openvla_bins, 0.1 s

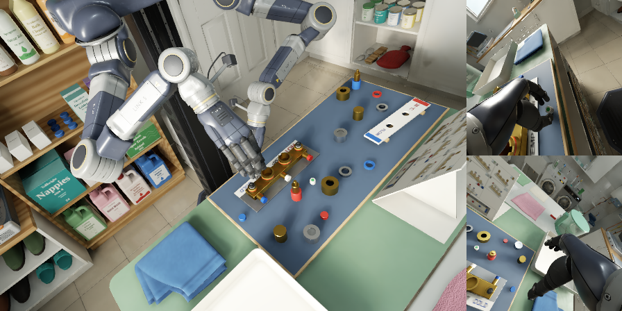R 22 -2 667, 22 66 72, 64 45 -62, 96, tips 15 -12 123, 21 106 124, 4 106 125, -13 107 122, -28 104 102. L 61 19 1001, 22 66 71, 52 -70 49, 26, tips 15 -27 124, 24 -68 126, 6 -67 125, -10 -40 66, -21 -39 59. Base. Camera 780, -22 -66 -71

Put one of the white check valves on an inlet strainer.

128 128 128 128 128 128 255 128 128 128 128 128 128 128 128 128 128 128 128 128 128 128 129 130 130 128 128 128 69 128 128 128 128 128 128 128 128 128 128 128 128 128 128 128 128 128 128
